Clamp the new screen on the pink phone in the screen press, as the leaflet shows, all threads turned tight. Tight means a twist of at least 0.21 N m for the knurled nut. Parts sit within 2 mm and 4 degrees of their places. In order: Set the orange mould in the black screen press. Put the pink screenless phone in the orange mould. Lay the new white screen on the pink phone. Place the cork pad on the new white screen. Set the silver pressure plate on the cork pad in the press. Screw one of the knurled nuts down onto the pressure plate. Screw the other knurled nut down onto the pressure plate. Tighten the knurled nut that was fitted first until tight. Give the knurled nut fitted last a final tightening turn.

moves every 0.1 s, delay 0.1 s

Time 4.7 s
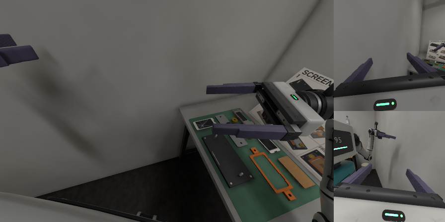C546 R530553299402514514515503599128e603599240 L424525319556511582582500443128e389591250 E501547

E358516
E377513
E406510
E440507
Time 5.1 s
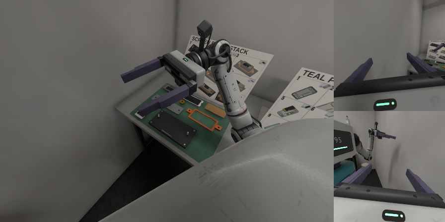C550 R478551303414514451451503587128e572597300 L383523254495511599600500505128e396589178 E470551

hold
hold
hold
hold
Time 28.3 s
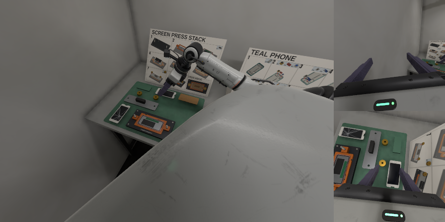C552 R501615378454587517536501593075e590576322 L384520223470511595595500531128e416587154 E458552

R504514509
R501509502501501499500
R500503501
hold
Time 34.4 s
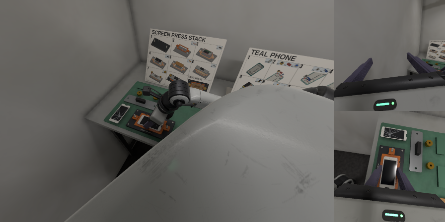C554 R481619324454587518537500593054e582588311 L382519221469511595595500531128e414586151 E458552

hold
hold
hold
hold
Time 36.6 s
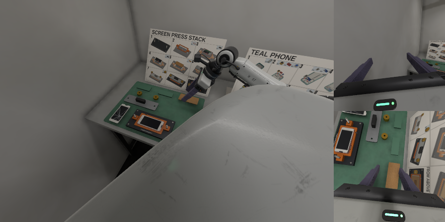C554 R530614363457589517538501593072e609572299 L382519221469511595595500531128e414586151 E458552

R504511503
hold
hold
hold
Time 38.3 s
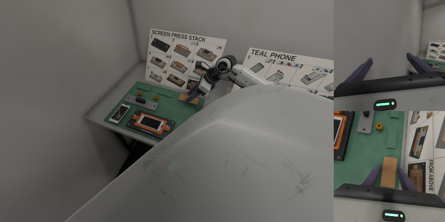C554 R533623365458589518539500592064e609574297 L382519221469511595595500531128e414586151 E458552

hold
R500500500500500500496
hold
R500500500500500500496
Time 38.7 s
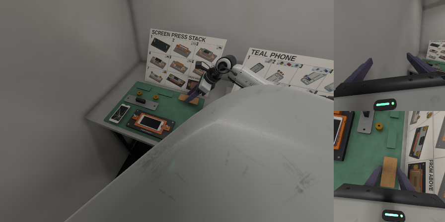C554 R533623365458589518539500592055e609574297 L382519221469511595595500531128e414586151 E458552

hold
R500500500500500500496
hold
R500500500500500500496
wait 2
R500488500
R499476500
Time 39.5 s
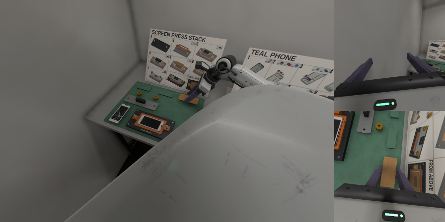C554 R533622365458589518539500592051e609573297 L382519221469511595595500531128e414586151 E458552

R494470495
R487469489
R478479482
R471493476
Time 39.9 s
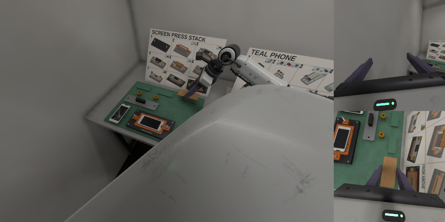C554 R529609362458589518539500592051e609570301 L382519221469511595595500531128e414586151 E458552

R467499474500499501500
R467500474
R467501473
R467501473
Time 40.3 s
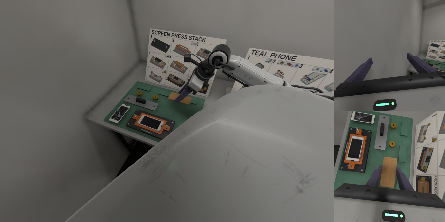C554 R515609351458589518539500592051e607567307 L382519221469511594595500531128e414586151 E458552

R467500473
R467500473e481500521
R467501474e473514518
R467501474
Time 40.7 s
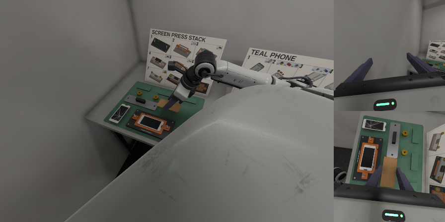C554 R500609339458589518539499592051e599568316 L382519221469511594595500531128e414586151 E458552

R467500473
R468502473
R471509477
R477516482
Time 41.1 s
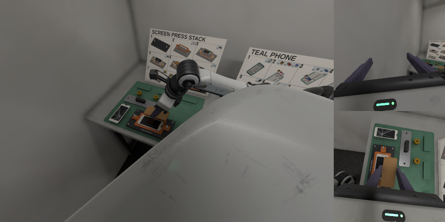C554 R486610328458589518539500592051e582580319 L382519221469511594595500531128e414585151 E458552

R488519490
R497518497
R500511499
R500504500
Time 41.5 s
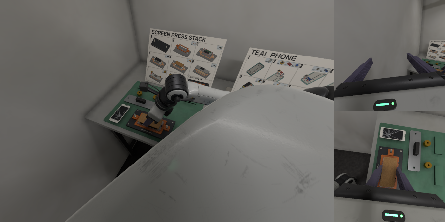C554 R481617324458589518539500592051e580584317 L382519221469511595595500531128e414586151 E458552

hold
hold
hold
R500501500500500499500
R500502500
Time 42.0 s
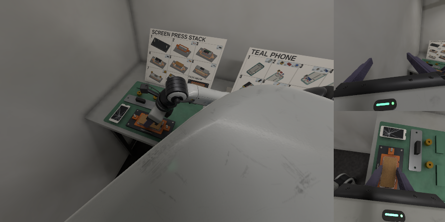C554 R481618324458589518539500592051e580584317 L382519221469511595595500531128e414586151 E458552

R500502500
R500503500
hold
hold
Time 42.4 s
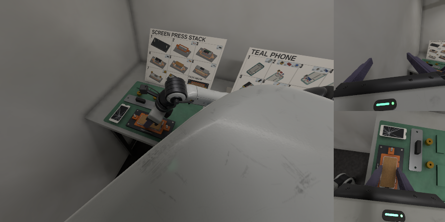C552 R484620326458589518539500592051e582585319 L384520223470511595595500531128e416586154 E458552

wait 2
R501501500500499500510
R501501500500499500508
R500501500
hold
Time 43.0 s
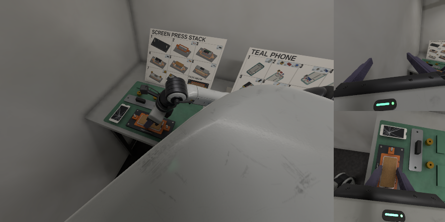C554 R482619324458589517538500593061e580584317 L382519221469511595595500531128e414586151 E458552

hold
hold
hold
hold
R500489500
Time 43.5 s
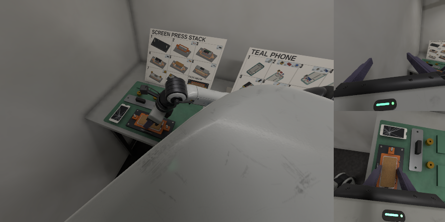C554 R481619324458589517538500593059e580584317 L382519221469511595595500531128e414586151 E458552

R499479502500500501478
R494475513
R489478525501500501500
R484487535
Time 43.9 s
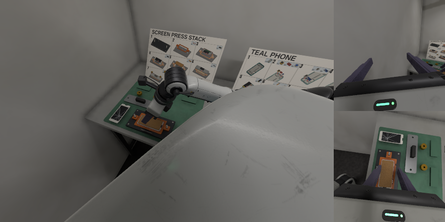C552 R481611332457589518538500593055e578582323 L384520223469511595595500531128e416586154 E458552

R481497542501500502500
R480501544
R480502544501500502500
R481504541501500502500
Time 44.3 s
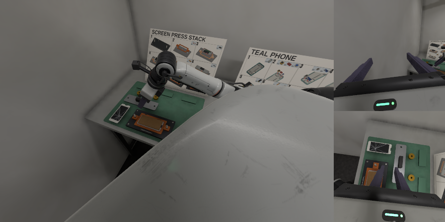C552 R473610350455588518537500593037e571581327 L384520223469511595595500531128e416586153 E458552

R484507537501500502500
R489511525
R495513512
R498508504
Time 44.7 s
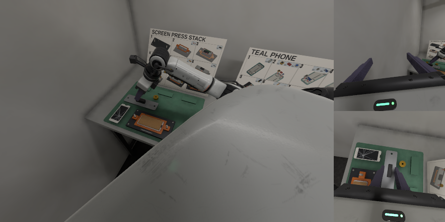C554 R465613359454587518537501593037e564580326 L382519221469511595595500531128e414586151 E458552

R500503502
hold
hold
hold
R500507500500500500492
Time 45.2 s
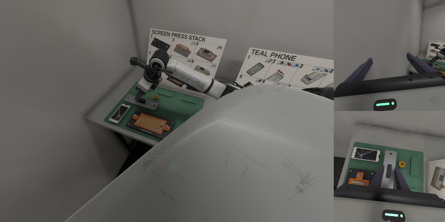C554 R465614360454587519537500593037e564580326 L382519221469511595595500531128e414586151 E458552

R500514500e501507494
R500517500
R500515500
R500509500
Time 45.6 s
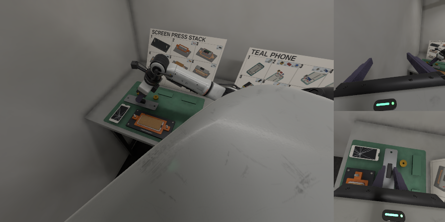C554 R465620360454587518537500593029e565583324 L382519221469511595595500531128e414586151 E458552

R500503500
hold
hold
R500500500500500500471
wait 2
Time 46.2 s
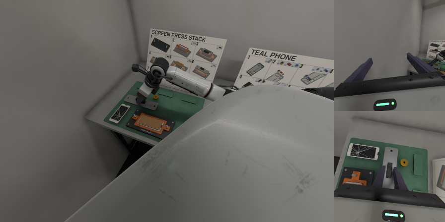C554 R465622360454587519537500593029e565583324 L382519221469511595595500531128e414586151 E458552

hold
hold
hold
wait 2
R500487500
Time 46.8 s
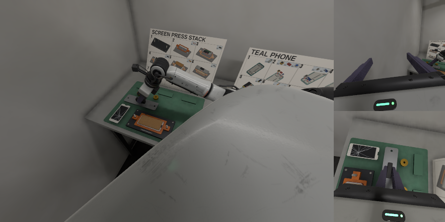C554 R465622360454587518537500593017e565583324 L382519221469511595595500531128e414586151 E458552

R500474499
R503462493
R507460485
R514473471
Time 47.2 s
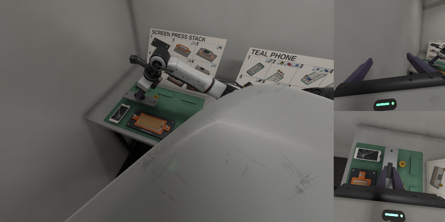C554 R467607357454587519537500593017e565579327 L382519221469511595595500531128e414586151 E458552

R520490457
R523499451e525505488
R523501451e523505487
R522503453
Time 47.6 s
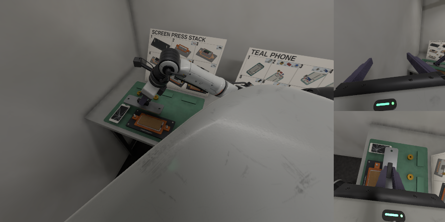C554 R476605337454586519537500593017e575580323 L382519221469511595595500531128e414586151 E458552

R520504458
R513509471
R507513485
R502510494
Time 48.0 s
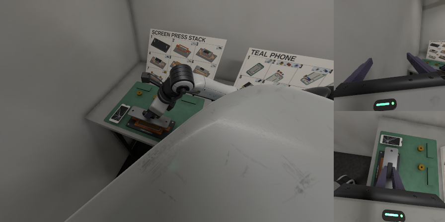C552 R484610326454587519538500593017e584582321 L384520223470511595595500531128e416587154 E458552

hold
hold
hold
R500500500
R500501500
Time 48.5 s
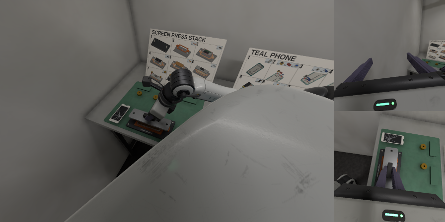C554 R482610323454587518537500593017e582582318 L382519221469511595595500531128e414586151 E458552

R500503500
R500504500
R500504499
R501505499
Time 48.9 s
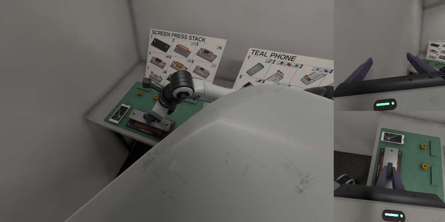C554 R482612323454587519537500593017e582582317 L382519221469511595595500531128e414586151 E458552

R501505500
R500505500
R500505500
R500505499
